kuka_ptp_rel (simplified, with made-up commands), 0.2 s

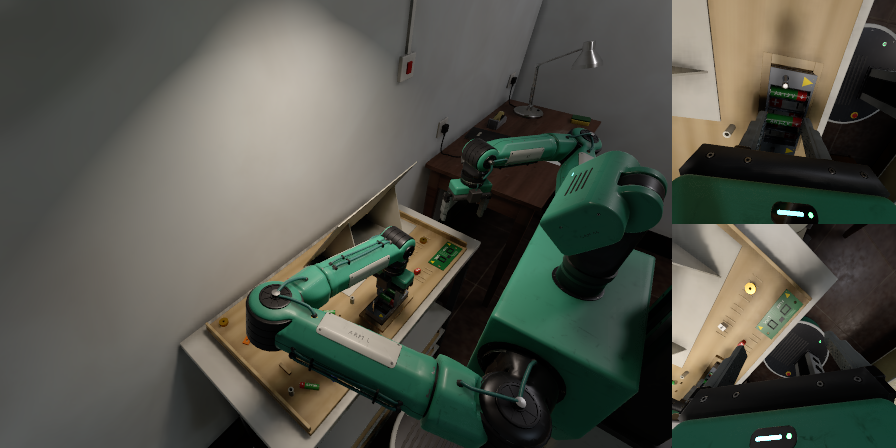R joints 125 79 -107 139 -72 96 -76, 355 -330 196, 1 0 -100, -69 -73 -1, 110. L joints 96 17 -100 119 91 -80 8, 412 -13 68, 1 1 -100, -100 6 -1, 48. Torso joints 525. Camera 137 567 882, 47 -59 -65, -79 -62 -1

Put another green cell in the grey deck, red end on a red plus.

L: PTP_REL {A1 -0.34, A2 -0.02, A3 -0.28, A4 -0.04, A5 -0.47, A6 0.19, A7 0.04}
L: GRIP(43.3)
